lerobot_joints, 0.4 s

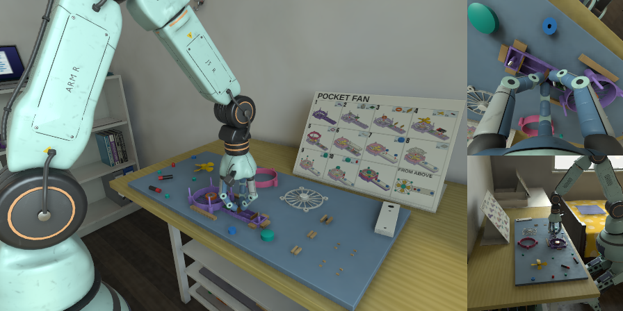R joints 9 11 123 4 34 -101, 363 -58 47, 0 1 -100, 1 100 1, 10, tips 0 -10 145, 13 8 147, -13 7 147. Torso joints 147. Base. Camera -111 -498 441, 67 64 -37, 67 -74 -6
{"j1.pos": 8.9, "j2.pos": 11.4, "j3.pos": 123.4, "j4.pos": 3.8, "j5.pos": 33.8, "j6.pos": -101.1, "grip.pos": 7, "thumb_x.pos": 0.0, "thumb_y.pos": -9.8, "thumb_z.pos": 145.2, "index_x.pos": 12.8, "index_y.pos": 7.7, "index_z.pos": 147.0, "middle_x.pos": -12.8, "middle_y.pos": 7.4, "middle_z.pos": 147.2, "t1.pos": 147.3, "forward.pos": 0.0, "left.pos": 0.0, "turn_left.pos": 0.0}

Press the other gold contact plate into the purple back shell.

{"j1.pos": 8.9, "j2.pos": 11.7, "j3.pos": 123.4, "j4.pos": 3.9, "j5.pos": 33.4, "j6.pos": -101.1, "grip.pos": 7, "thumb_x.pos": 0.0, "thumb_y.pos": -9.3, "thumb_z.pos": 145.0, "index_x.pos": 12.5, "index_y.pos": 7.3, "index_z.pos": 146.9, "middle_x.pos": -12.7, "middle_y.pos": 7.0, "middle_z.pos": 146.7, "t1.pos": 147.3, "forward.pos": 0.1, "left.pos": 0.0, "turn_left.pos": 0.0}
